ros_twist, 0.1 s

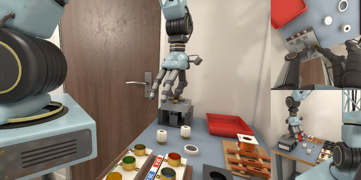R 557 33 141, -2 -1 -100, -100 -9 3, 3, tips 0 -13 174, 30 101 173, 0 14 177, -30 101 173. Camera 88 -397 264, 53 83 -17, 84 -54 0

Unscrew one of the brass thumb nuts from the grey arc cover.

twist: {linear: {x: 0.001, y: -0.003, z: 0.000}, angular: {x: 0.00, y: -0.01, z: 0.04}}
gripper: {position: 0.022}
thumb: {thumb_x: 0.000, thumb_y: -0.020, thumb_z: 0.000}
index: {index_x: 0.000, index_y: 0.031, index_z: -0.034}
middle: {middle_x: 0.000, middle_y: 0.021, middle_z: -0.001}
ring: {ring_x: 0.000, ring_y: 0.033, ring_z: -0.024}
